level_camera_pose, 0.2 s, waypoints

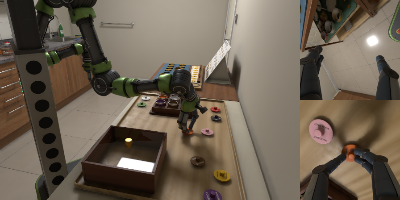R 170 477 801, 0 100 0, -75 0 -66, 18, tips 0 -18 145, 12 18 147, -12 18 147. L -351 453 1436, 47 82 32, -68 57 -46, 126, tips 0 75 145, 12 -74 147, -12 -74 147. Base. Camera 510, 0 40 92, 100 -1 0
R542619450500600500425500434018t500500500i500500500m500500500 L412613609547582532432557454126t500500500i500500500m500500500 B500500500

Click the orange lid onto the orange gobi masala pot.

R542620450500600500425500434009t500504500i500495500m500495500
